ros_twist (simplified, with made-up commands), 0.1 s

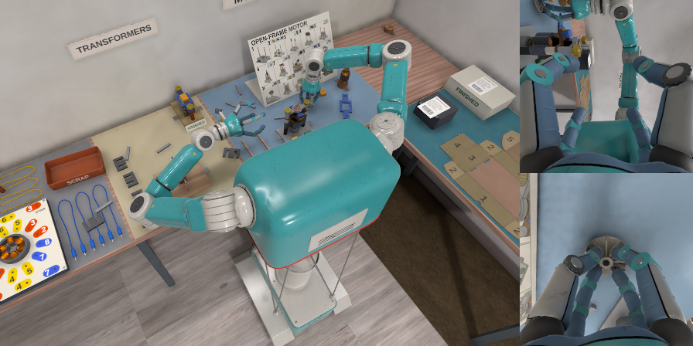R 484 -303 30, 0 0 -100, -93 37 0, 19, tips 0 -15 128, 17 0 127, 0 18 122, -17 0 127. L 371 4 204, 8 -100 -1, 70 5 71, 76, tips 0 44 123, 45 0 123, 0 -45 123, -45 0 123. Base. Camera -368 390 1128, 47 -26 -84, -46 -89 1

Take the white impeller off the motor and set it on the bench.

right_twist: {linear: {x: -0.002, y: 0.006, z: -0.010}, angular: {x: 0.00, y: 0.00, z: 0.00}}
right_gripper: {position: 0.004}
right_thumb: {thumb_x: 0.000, thumb_y: 0.000, thumb_z: 0.000}
right_index: {index_x: 0.000, index_y: 0.000, index_z: 0.000}
right_middle: {middle_x: 0.000, middle_y: 0.000, middle_z: 0.000}
right_ring: {ring_x: 0.000, ring_y: 0.000, ring_z: 0.000}
left_twist: {linear: {x: 0.000, y: 0.000, z: 0.000}, angular: {x: 0.00, y: 0.00, z: 0.00}}
left_gripper: {position: 0.076}
left_thumb: {thumb_x: 0.000, thumb_y: 0.000, thumb_z: 0.000}
left_index: {index_x: 0.000, index_y: 0.000, index_z: 0.000}
left_middle: {middle_x: 0.000, middle_y: 0.000, middle_z: 0.000}
left_ring: {ring_x: 0.000, ring_y: 0.000, ring_z: 0.000}
cmd_vel: {linear: {x: 0.000, y: 0.000}, angular: {z: 0.00}}
